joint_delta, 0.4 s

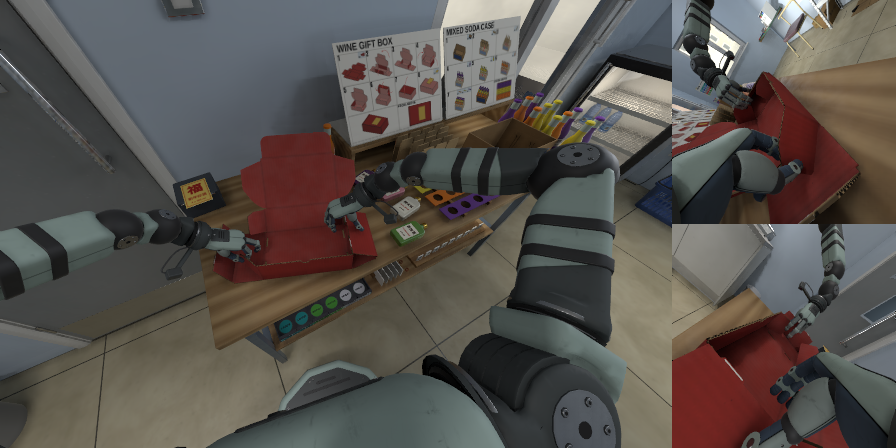R joints 118 47 47 102 18 -31 -102, 488 -131 869, 4 16 -99, 13 98 17, 62, tips 25 -29 92, 17 45 106, 3 46 105, -10 46 102. L joints 119 40 41 101 17 -30 -111, 488 135 841, 11 -4 -99, 2 100 -3, 10, tips 24 -40 101, 20 -48 102, 4 -77 105, -6 -24 65. Torso joints 642. Base. Camera 124 -23 1369, 59 -17 -79, -28 -96 0

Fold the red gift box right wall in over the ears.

R477513503499474499494492t505507505i500500500m500500500r500500500 L500503499505498507496490t490483491i496516492m500500500r500500500
